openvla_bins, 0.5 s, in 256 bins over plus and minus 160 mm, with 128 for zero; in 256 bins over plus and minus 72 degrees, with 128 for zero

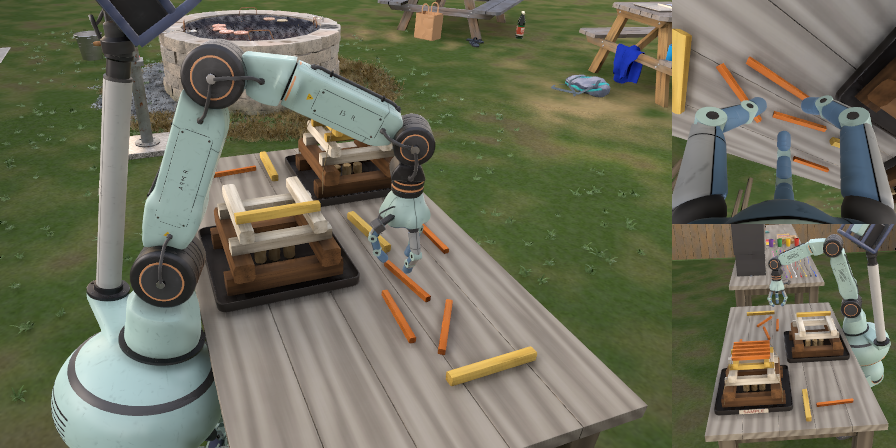R 128 67 1070, -2 85 52, -35 -50 79, 46, tips 0 -31 147, 27 15 146, -27 16 146. Base. Camera 763, 2 -86 -52

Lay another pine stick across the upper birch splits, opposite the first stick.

200 182 93 128 128 128 83 128 128 128 128 128 128 128 128 128 128 128 128
